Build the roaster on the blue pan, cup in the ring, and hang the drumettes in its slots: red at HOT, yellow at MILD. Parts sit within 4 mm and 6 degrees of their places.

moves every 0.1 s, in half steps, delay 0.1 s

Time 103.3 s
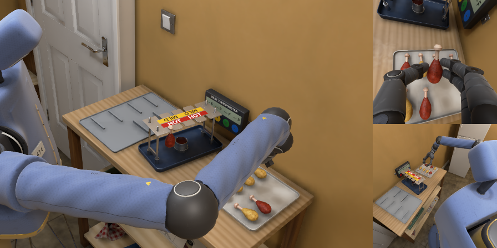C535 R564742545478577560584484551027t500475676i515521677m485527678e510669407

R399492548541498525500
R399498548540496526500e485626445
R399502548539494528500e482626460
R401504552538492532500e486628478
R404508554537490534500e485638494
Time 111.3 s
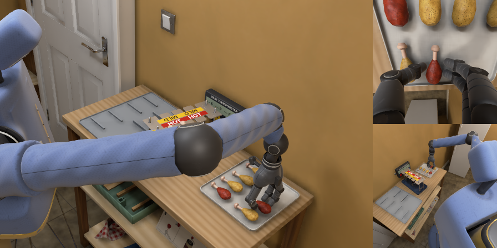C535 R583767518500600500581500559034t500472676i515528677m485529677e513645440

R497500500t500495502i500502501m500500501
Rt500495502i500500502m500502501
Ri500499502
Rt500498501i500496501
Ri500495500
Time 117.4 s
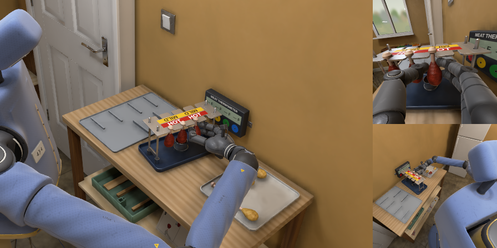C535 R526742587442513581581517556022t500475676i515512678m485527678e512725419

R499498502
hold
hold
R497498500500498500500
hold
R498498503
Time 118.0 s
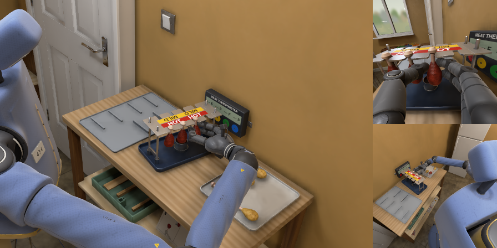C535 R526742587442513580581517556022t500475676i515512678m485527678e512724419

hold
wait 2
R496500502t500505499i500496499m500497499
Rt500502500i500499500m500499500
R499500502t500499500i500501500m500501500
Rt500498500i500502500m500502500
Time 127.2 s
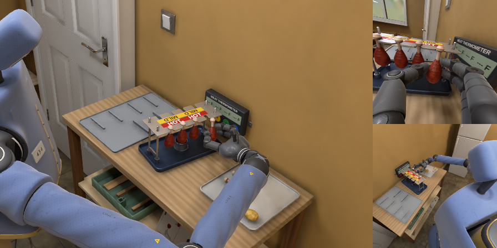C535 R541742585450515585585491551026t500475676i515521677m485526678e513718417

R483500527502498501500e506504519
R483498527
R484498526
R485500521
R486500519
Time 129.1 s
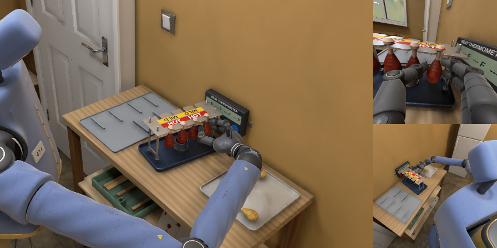C535 R537743593449514585585491552030t500473676i515522677m485529678e514721422

R505496489498500499500t500498500i500503500
R511498474498502496500i500504500m500500499
R515496459496506492500t500496500i500506501m500501500
R514494439492514484500m500501500
R507492421489518475500e470448405
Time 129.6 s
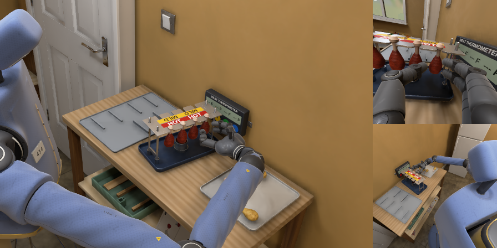C535 R540743586453518586586489549038t500469676i515528678m485531678e512717413

R496492406487522471500i500502500e460440388
R485490398485522469500e449446382
R477492395485520472500e441452384
R472492396488518476500i500501500e435456389
R467492395489516477500
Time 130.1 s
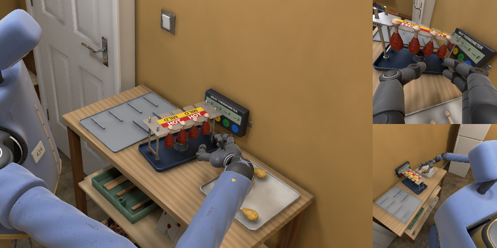C535 R538742559478537590589471534041t500467676i515531678m485531678e497703382

R464490395490514480500
R463494397490512483500e420476406
R462492399492510484500e415472409
R459490399492510484500
R459492399491510486500
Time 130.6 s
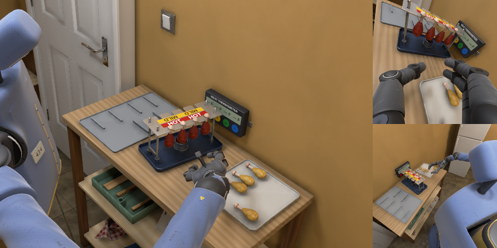C535 R529741530497547588587458525042t500467676i515531678m485531678e474696356

R459492399492510487500
R459494399492510487500e390486423
R458492401494508488500e387486428
R456490400494508488500e377490431
R456492400494508488500e370492441
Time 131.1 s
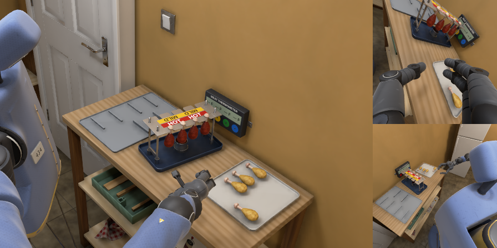C535 R518739502512552585583449520042t500467676i515531678m485531678e443692336

R456494400494508488500
R456492400493508490500
R455492401493508490500
R455492401494506491500
R455492401495506489500
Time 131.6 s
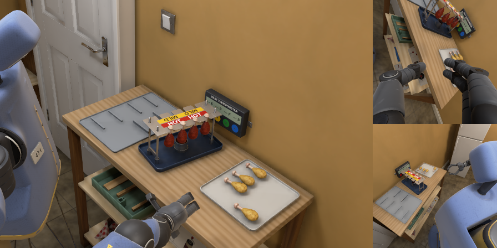C535 R507737475525554580579441516042t500467676i515531678m485531678e407692325

R456492400495508489500
R455492401494508491500
R455492401494506491500
R454494400494506491500e354506508
R455492401494506491500
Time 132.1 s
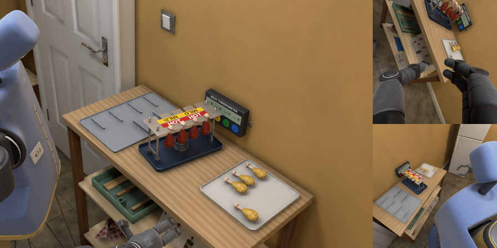C535 R495736447535555576574434514042t500467676i515531678m485531678e367692323

R456492404496506492500
R457494410495506494500
R464492420495506494500
R475494442496504495500e429506520
R483498466e458506514
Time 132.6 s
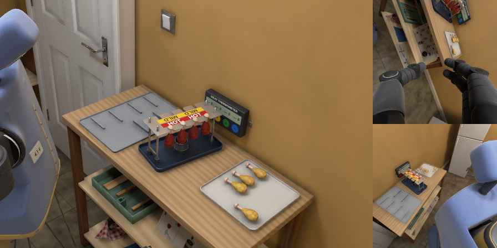C535 R484734422544555571569429512042t500467676i515531678m485531678e338693330

R492498484498500499500
hold
hold
hold
hold
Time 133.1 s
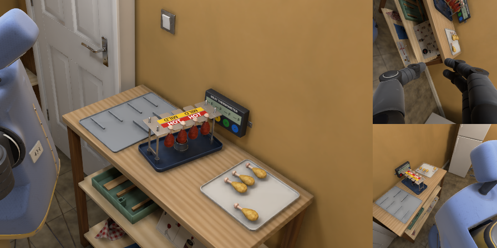C535 R483734419544555571569429512042t500467676i515531678m485531678e336693330

hold
hold
R500496503
hold
R500498503
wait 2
B500500501
B499502506
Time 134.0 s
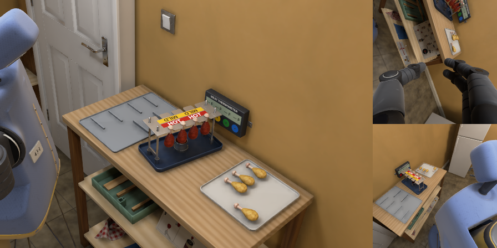C535 R483734419544555571569429512042t500467676i515531678m485531678e337693330

B496504512
B494506519
B492508526
B491511532
B489513538
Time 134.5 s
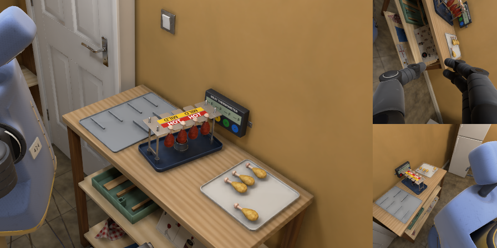C535 R487734433539555574568429518042t500467676i515531678m485531678e348693332

B487514544
B485516550
B483518555
B481520560
B480521565
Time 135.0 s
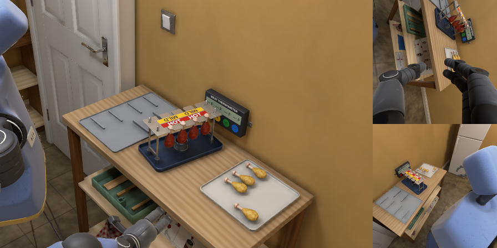C535 R493734466524555580563429530042t500467676i515531678m485531678e375693341

B479522570
B478523573
B476524576
B475525579
B475526582
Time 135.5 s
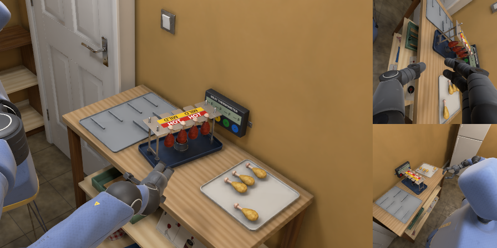C535 R489734515501555584552429546042t500467676i515531678m485531678e410693362

B474526584
B473526585
B473527586
B474527586
B473527586
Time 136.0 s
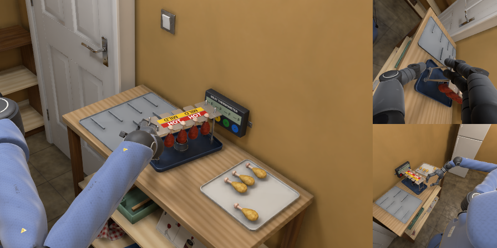C535 R469734567475555580535429561042t500467676i515531678m485531678e442693398

B473527585
B474527584
B474526583
B475525580
B476524577
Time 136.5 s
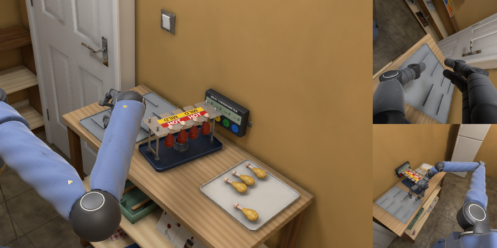C535 R433734610451555568515429568042t500467676i515531678m485531678e460693440

B477524574
B478522570
B480521566
B481520562
B483518557
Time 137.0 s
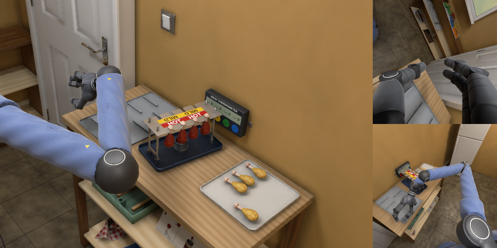C535 R396734635436555553497429570042t500467676i515531678m485531678e465693478

B484516551
B486515546
B488513540
B490511534
B492509527
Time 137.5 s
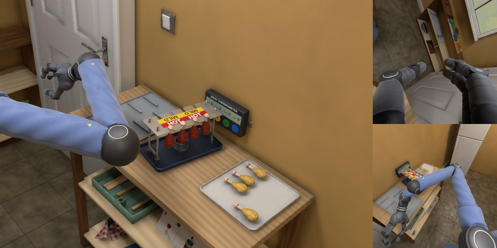C535 R369734646428555542486429569042t500467676i515531678m485531678e463693502

B494507521
B496505514
B498503508
hold
hold
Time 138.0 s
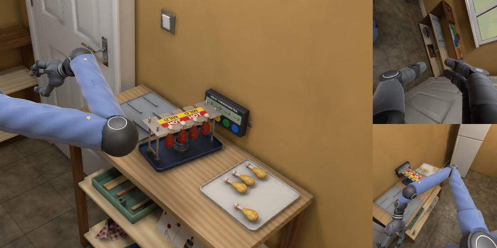C535 R361734648426555539482429568042t500467676i515531678m485531678e461693509

hold
R505486494501498498500t500502500i500499500m500498500
R516474484504494495500t500505499i500496499m500496499
R536460474508488489500t500502500i500498500m500498500
R554448463514482483500t500499500i500499500
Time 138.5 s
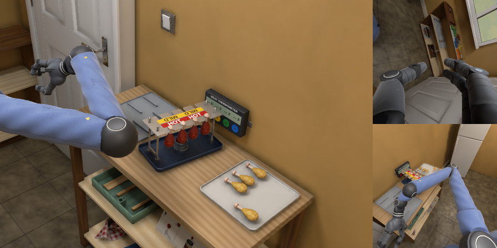C535 R365730645427557537477427565036t500471676i515529678m485529678e460692506

R568444453518474478500t500498501e489482460
R579446446518470476500m500501500e487476466
R585450443516472474500e487468463
R586454441515474476500e484456461
R588460440512476477500e484448461
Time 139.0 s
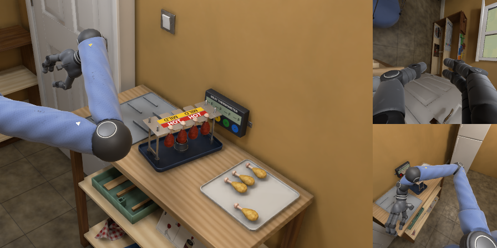C535 R387717631431566531449426544039t500468677i515529678m485530678e456686495

R590464439511478478500
R590470439510478480500
R590474439508480481500
R590478439507480480500
R592480438507480480500e468412472
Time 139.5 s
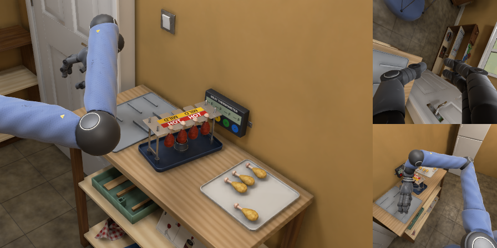C535 R412710614439575526430434525039t500469677i515529678m485530678e449668483

R592484438506482482500
R593488439504484481500
R593490439504482481500
R593492439503482482500
R593496439503484482500e458394504
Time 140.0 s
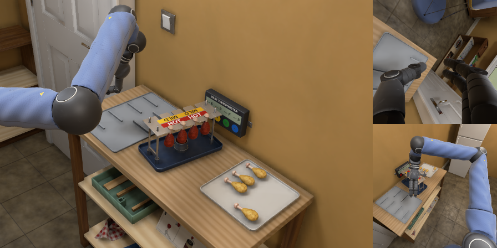C535 R437707597447582521417444510039t500469677i515529678m485530678e439645476

R595500440503484482500e457396511
R594502437503484482500e463408520
R594504437502484484500
R594506437500484483500
R594508437501484481500
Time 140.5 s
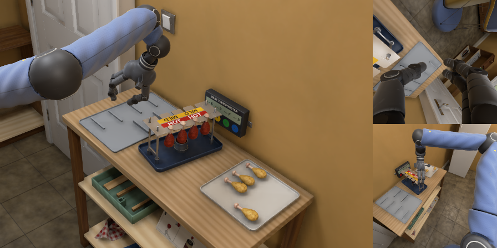C535 R463708580456588517410456495039t500469677i515529678m485530678e429622480

R593512439500484483500
R594514437500484483500
R592516441500484483500e496460546
R585518443499486484500e488442561
R585520443499484484500e489440571
